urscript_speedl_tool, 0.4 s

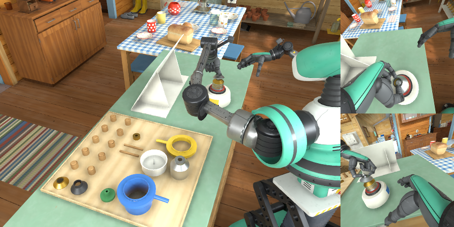R 413 718 1254, -57 65 -50, -68 -4 73, 96, tips 15 -12 123, 21 106 124, 4 106 125, -13 107 122, -28 104 102. L 242 703 1176, 35 91 -22, 10 -28 -96, 14, tips 18 -28 106, 17 -68 109, 6 -45 62, -10 -43 56, -22 -42 51. Base. Camera 858, 0 63 78, 100 0 0

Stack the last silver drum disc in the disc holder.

speedl(in_tool([0.000, 0.000, 0.000, 0.00, 0.00, 0.00]), a=5) # right
rq_move(0) # right
set_thumb([0.000, 0.000, 0.000]) # right
set_index([0.000, 0.000, 0.000]) # right
set_middle([0.000, 0.000, 0.000]) # right
set_ring([0.000, 0.000, 0.000]) # right
set_little([0.000, 0.000, 0.000]) # right
speedl(in_tool([0.004, 0.003, 0.003, 0.14, -0.01, 0.05]), a=5) # left
rq_move(255) # left
set_thumb([0.000, 0.000, 0.000]) # left
set_index([0.000, 0.000, 0.000]) # left
set_middle([0.000, 0.000, 0.000]) # left
set_ring([0.000, 0.000, 0.000]) # left
set_little([0.000, 0.000, 0.000]) # left
set_base([0.000, 0.000, 0.000])
